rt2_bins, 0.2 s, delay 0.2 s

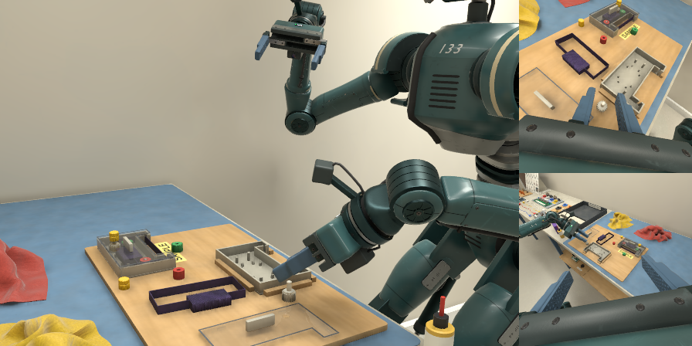R 399 -106 338, 46 75 -47, 88 -45 15, 110. L 511 322 59, 56 -54 -63, -69 -72 0, 33. Base. Camera 713 972 350, -23 -95 -23, -97 23 1

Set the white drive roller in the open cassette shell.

0 128 128 128 128 128 128 0 128 128 122 128 128 128 179 128 128 128
